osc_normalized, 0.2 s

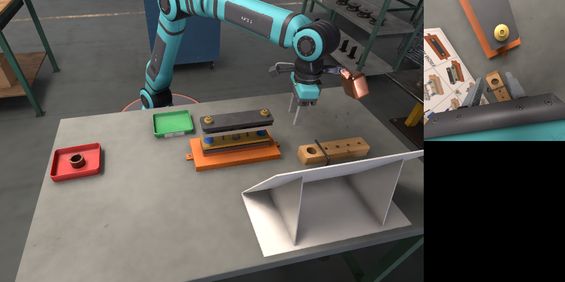R 616 584 168, 0 -1 -100, -100 -9 0, 50. Camera 1274 381 668, -72 -5 -69, -8 100 1

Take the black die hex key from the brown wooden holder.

[0.041, 0.141, -0.070, 0.004, 0.004, 0.538, 0.09]
